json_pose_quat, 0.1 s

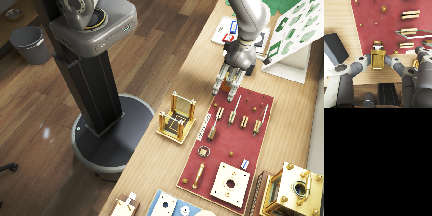R 568 259 127, 0 0 -100, 16 -99 0, 25, tips 0 -26 175, 30 98 175, 0 22 178, -30 99 175. Base. Camera 799 -410 885, -38 41 -83, 75 66 -1
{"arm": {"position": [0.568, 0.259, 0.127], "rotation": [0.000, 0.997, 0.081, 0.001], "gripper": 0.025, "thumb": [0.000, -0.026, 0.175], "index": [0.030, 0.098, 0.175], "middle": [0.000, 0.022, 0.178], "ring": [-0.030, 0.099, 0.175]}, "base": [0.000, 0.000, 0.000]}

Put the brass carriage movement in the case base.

{"arm": {"position": [0.571, 0.236, 0.165], "rotation": [0.000, 0.999, 0.042, 0.001], "gripper": 0.010, "thumb": [0.000, -0.002, 0.166], "index": [0.030, 0.095, 0.176], "middle": [0.000, -0.013, 0.161], "ring": [-0.030, 0.097, 0.175]}}
